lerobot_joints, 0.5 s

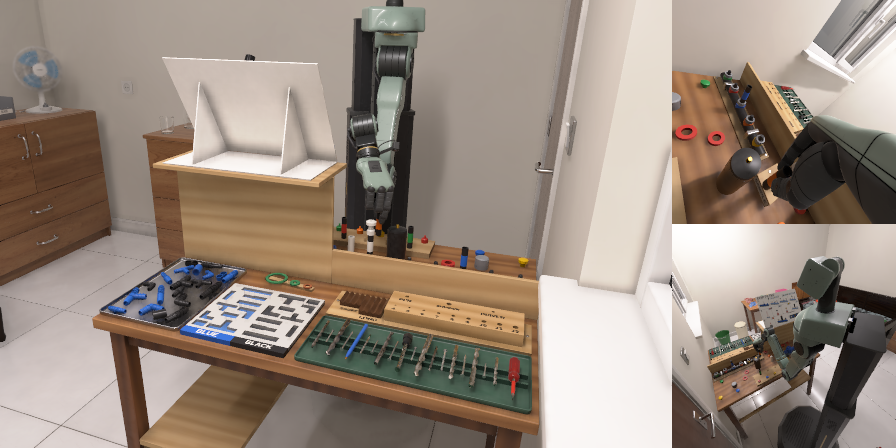R joints 24 17 119 18 -103 -21, 579 -142 150, -1 0 -100, 99 10 -1, 3, tips 19 40 148, 21 70 150, 8 54 76, -13 52 67. Torso joints 610. Base. Camera 1927 -451 642, -93 13 -35, 13 99 2
{"j1.pos": 24.5, "j2.pos": 17.1, "j3.pos": 119.4, "j4.pos": 18.0, "j5.pos": -103.3, "j6.pos": -21.1, "grip.pos": 3, "thumb_x.pos": 19.5, "thumb_y.pos": 40.1, "thumb_z.pos": 148.3, "index_x.pos": 21.4, "index_y.pos": 70.5, "index_z.pos": 150.0, "middle_x.pos": 7.9, "middle_y.pos": 54.1, "middle_z.pos": 75.9, "ring_x.pos": -13.3, "ring_y.pos": 51.7, "ring_z.pos": 67.3, "t1.pos": 610.4, "forward.pos": 0.0, "left.pos": 0.0, "turn_left.pos": 0.0}

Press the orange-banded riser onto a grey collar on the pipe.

{"j1.pos": 12.7, "j2.pos": 25.9, "j3.pos": 107.7, "j4.pos": 11.6, "j5.pos": -97.9, "j6.pos": -13.8, "grip.pos": 0, "thumb_x.pos": 20.6, "thumb_y.pos": 51.8, "thumb_z.pos": 144.9, "index_x.pos": 23.8, "index_y.pos": 58.7, "index_z.pos": 146.1, "middle_x.pos": 7.9, "middle_y.pos": 54.1, "middle_z.pos": 75.7, "ring_x.pos": -13.3, "ring_y.pos": 51.9, "ring_z.pos": 67.1, "t1.pos": 610.4, "forward.pos": 0.0, "left.pos": 0.0, "turn_left.pos": 0.0}
